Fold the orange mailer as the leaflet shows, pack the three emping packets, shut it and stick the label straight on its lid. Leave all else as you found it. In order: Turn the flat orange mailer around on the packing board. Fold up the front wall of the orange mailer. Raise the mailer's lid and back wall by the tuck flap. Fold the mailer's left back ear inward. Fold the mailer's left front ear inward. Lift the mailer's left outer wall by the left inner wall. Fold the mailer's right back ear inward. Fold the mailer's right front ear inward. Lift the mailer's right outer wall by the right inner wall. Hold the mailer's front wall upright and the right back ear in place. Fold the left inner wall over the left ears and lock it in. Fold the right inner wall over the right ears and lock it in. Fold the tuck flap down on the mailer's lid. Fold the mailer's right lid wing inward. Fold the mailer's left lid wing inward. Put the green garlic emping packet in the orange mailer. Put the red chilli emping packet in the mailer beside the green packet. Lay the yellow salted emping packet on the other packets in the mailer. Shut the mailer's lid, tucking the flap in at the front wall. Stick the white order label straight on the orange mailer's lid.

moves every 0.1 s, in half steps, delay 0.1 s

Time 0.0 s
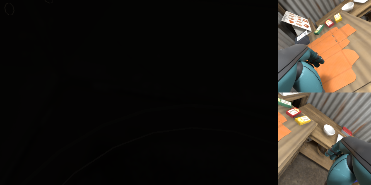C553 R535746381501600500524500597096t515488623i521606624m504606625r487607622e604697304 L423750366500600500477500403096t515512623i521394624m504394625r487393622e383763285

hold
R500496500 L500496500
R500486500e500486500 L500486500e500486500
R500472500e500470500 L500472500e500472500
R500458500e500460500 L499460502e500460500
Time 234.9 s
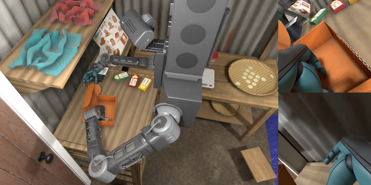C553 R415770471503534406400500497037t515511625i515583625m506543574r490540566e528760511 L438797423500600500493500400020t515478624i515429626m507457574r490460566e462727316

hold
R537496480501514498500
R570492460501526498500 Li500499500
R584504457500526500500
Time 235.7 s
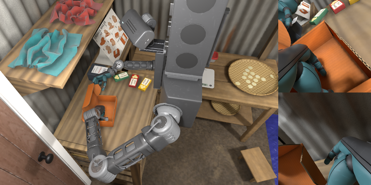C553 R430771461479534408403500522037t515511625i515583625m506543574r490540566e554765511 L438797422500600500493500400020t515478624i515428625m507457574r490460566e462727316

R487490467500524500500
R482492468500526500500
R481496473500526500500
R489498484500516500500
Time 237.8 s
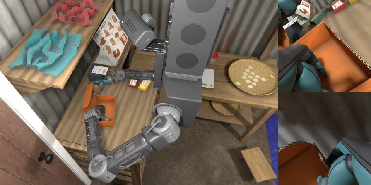C553 R424769451460534415410499543004t517535621i516562624m506547569r490540561e553772494 L438797423500600500493500400021t515479625i515430625m507457574r490460566e462726316

R500508484 Lt498495500
hold
Rm500499498r500501498 Lt498495499
Lt498495499i500497500
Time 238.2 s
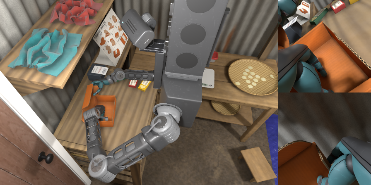C553 R423769450459534415410499543005t516534622i516561624m506548566r490542557e553772494 L438797423500600500493500400021t515479625i515430626m507457574r490460566e462726316

hold
Rt500503500i501491497r500501499 Lt499494499
R504506489t500501500i500497499m500500501r500500501
R505506491t500499500i500501500
R509504496t499497500i500503500r500499501
R514502504t499496500i500504500 Lt499494499i501498500
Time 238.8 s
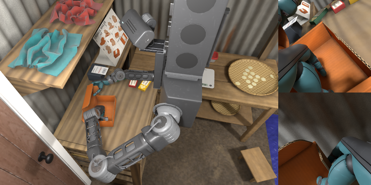C553 R424769450460534415410500543009t517532622i516564624m506548565r490542558e553772494 L438797422500600500493500400020t515478624i515429625m507457574r490460566e462727316

R516500512500496500500t499481502i500518501m500498504r500499503
R515498518500496500500t499477502i499518501m500496506r500499505
R512496523500494500500t499484501i499512500m500498504r500499506
R511498525500490500500t499495500m500498504r500499505 Lt499495500i500499501
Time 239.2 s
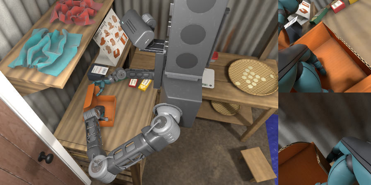C553 R426769452462534414409500540036t515512624i516581625m506545571r490541562e555770499 L438797422500600500493500400020t515477624i515428625m507457574r490460566e462727316

R506498529500486500500i500501500 Li500500501
R502500532500482500500m500499502e482466569
R494498529500480500500r500500501
R489500533500478500500
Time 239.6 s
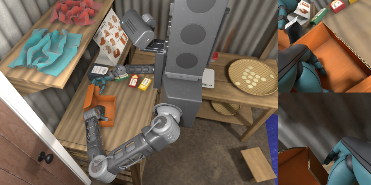C553 R427768458472534410405500530038t515511624i515583625m506544574r490540565e552764512 L438797422500600500493500400020t515478624i515428625m507457574r490460566e462726316

R488502544500478500500
R489502558500480500500
R496500542
R500500516500496500500t501500501
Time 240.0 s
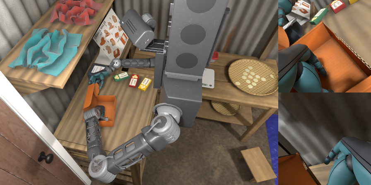C553 R425769467485534407401500516038t515510624i515583625m506544574r490540566e546761517 L438797422500600500493500400020t515478625i515429625m507457574r490460566e462727316

Li500499500
Rt500501500 Lt500495499
hold
Li501500501
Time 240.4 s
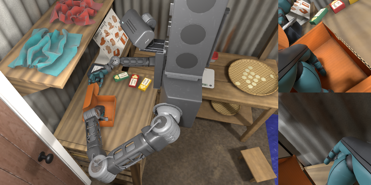C553 R425768468485534407401500515038t515510625i515583625m506544574r490540566e546761517 L438797422500600500493500400020t515478624i515428625m507457574r490460566e462727316

R503500499
hold
hold
R503502499t500501500 Lt500495500
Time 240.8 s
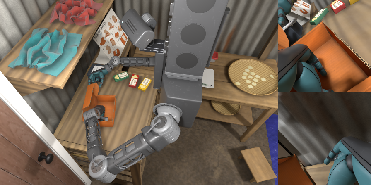C553 R425768468485534407401500515038t515510624i515583625m506544574r490540566e546761517 L438797422500600501493501400020t515477624i515429626m507457574r490460566e462727316

Li500499500
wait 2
R491504515501488498500
R476504528501476498500
R455504520500472500500
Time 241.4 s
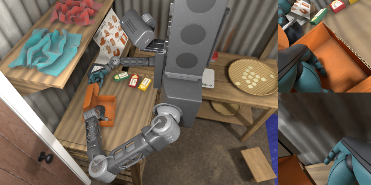C553 R424769470491535407400500510038t515511624i515583625m506544574r490540566e540760517 L438797422500600500493500400019t515477624i515429625m507457574r490460566e462727316

R451508501499476502500 Lt500496500
R466506494500486500500
R489504498
hold
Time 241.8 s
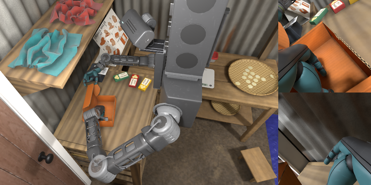C553 R416770470504534406400500495037t515511624i515583625m506544574r490540566e528758514 L438797422500600500493500400019t515477625i515429625m507457574r490460566e462726316

R502502501500500500500 Lt500497499
hold
hold
R532498482500512500500 Lt500497500
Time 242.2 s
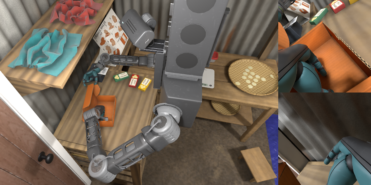C553 R416770470505534406400500495037t515511624i515583625m506544574r490540566e528758514 L438797422500600500493500400020t515478624i515429625m507457574r490460566e462727316

R559496463500524500500
R572508461500524500500 Li499499500
R559514472500520500500
R538512476498520499500
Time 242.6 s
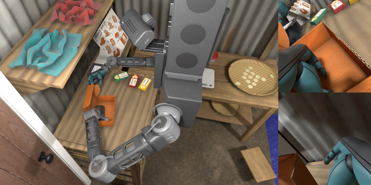C553 R426770464491535407400499510037t515511624i515583625m506544574r490540566e546761516 L438797422500600500493500400020t515477624i515429625m507457574r490460566e462727316

R515502474498522499500 Li500499501
R497492470500522500500
R487490467500522500500
R483492466500524500500 Lt501497500
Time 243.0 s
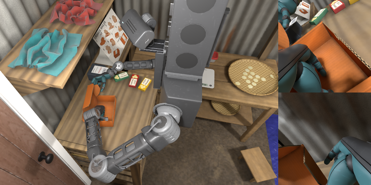C553 R428770460478534409403500523037t515511624i515583625m506544574r490540566e551762515 L438797422500600500493500400020t515478624i515429625m507457574r490460566e462727316

R484496472500526500500
R490498485500518500500 Li500498500
hold
hold
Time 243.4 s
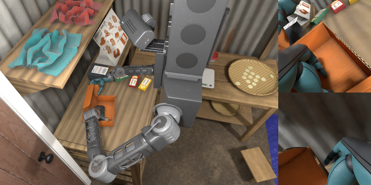C553 R424768454463534413408500539037t515511624i515583625m506544574r490540566e552767505 L438797422500600500493500400019t515477624i515429625m507457574r490460566e462727316

R503502499
Rt500506500i500494500
R501502494t500512500i500488500
R501502491t500511500i500488500
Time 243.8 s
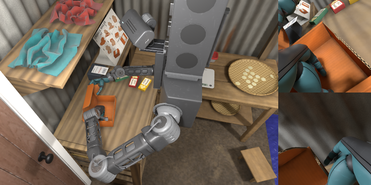C553 R424768454463534413408500539029t515517624i515577625m506544574r490540566e552768505 L438797422500600500493500400020t515477624i515429625m507457574r490460566e462727316

R502504489t500510500i500488500 Lt501498501
R501504491t500509500i500493500
R501504491t500501500i500495500
R501502491t500499500i500499500
